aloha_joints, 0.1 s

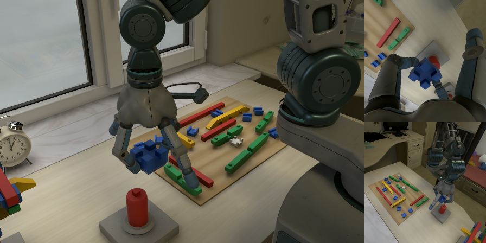R joints 3 -58 7 123 0 50 -37, 404 243 170, 0 0 -100, -3 100 0, 49, tips 0 -34 157, 117 0 144, 0 34 158, -117 0 144. Torso joints 590. Base. Camera -33 565 568, 63 -59 -51, -68 -73 1
[0.050, -1.006, 0.115, 2.153, 0.003, 0.875, -0.645, 0.30, 0.000, -0.034, 0.157, 0.117, 0.000, 0.144, 0.000, 0.034, 0.158, -0.117, 0.000, 0.144, 0.590, 0.000, 0.000, 0.000]

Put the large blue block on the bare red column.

[-0.009, -1.003, 0.173, 2.131, -0.001, 0.830, -0.564, 0.21, 0.000, -0.031, 0.157, 0.116, 0.000, 0.144, 0.000, 0.031, 0.157, -0.117, 0.000, 0.144, 0.590, 0.000, 0.000, 0.000]
